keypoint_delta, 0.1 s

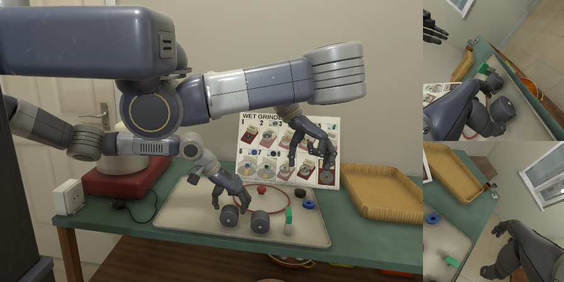R 275 304 704, -4 98 -20, 99 0 -17, 75, tips 15 2 124, 24 92 126, 7 92 125, -10 41 65, -21 39 59. L 63 475 749, 4 98 20, -98 1 18, 65, tips 15 -7 124, 24 -88 126, 7 -86 125, -10 -40 66, -21 -39 60. Base. Camera 542, 0 32 95, 100 -1 0

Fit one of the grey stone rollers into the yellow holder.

R500500500496500501505500499t500499500i500501500m500501500r500500499l500500500 L500519500508500498491500501t500495500i500504500m500505500r500499500l500500500 B500500500
